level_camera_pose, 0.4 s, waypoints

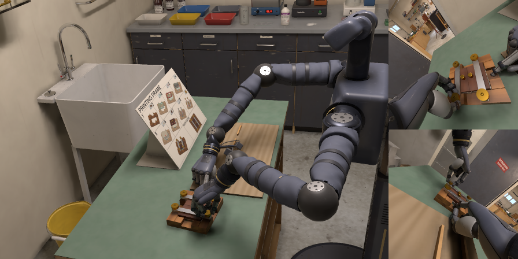R -36 970 1232, -13 94 -32, -37 -35 -86, 0, tips 33 78 94, 29 110 121, 5 40 64, -10 37 59, -22 38 54. L -34 912 1050, 1 100 -1, 100 -1 1, 16, tips 17 -32 124, 24 -63 125, 5 -62 124, -9 -41 57, -21 -41 52. Base. Camera 966, -4 50 87, 100 8 0
R491743558487594468463465414000t500500500i500500500m500500500r500500500l500500500 L492728512501600499600499501016t500500500i500500500m500500500r500500500l500500500 B500500500

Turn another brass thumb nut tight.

R491747558488596473463471412000i496471505 L491728512500600500581500441001t499478492i498513496m501509496r499499498l500499499
